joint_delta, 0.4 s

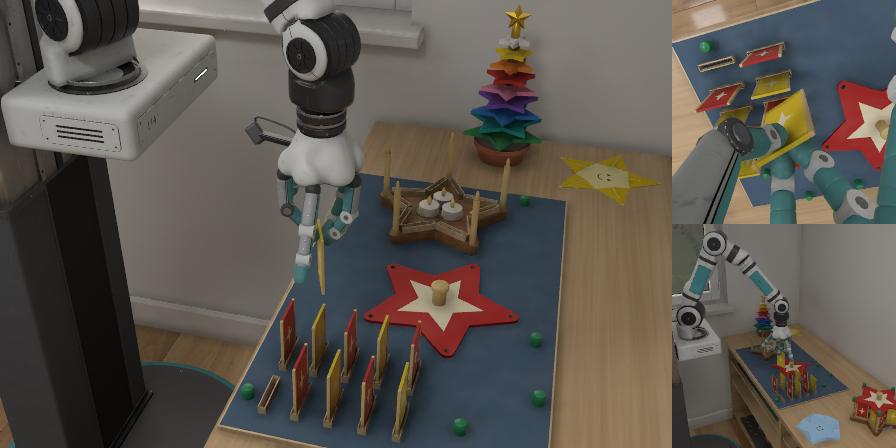R joints 23 17 124 -1 39 -43, 452 -166 979, -1 -1 -100, 93 36 -1, 3, tips 0 -10 146, 102 -33 138, 7 7 147, -6 7 147, -104 -34 137. Torso joints 725. Base. Camera 691 -1012 1561, -21 81 -54, 97 25 0

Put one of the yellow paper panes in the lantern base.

R372515476511507504497t500502499i500500500m496497497r504497497l503500501
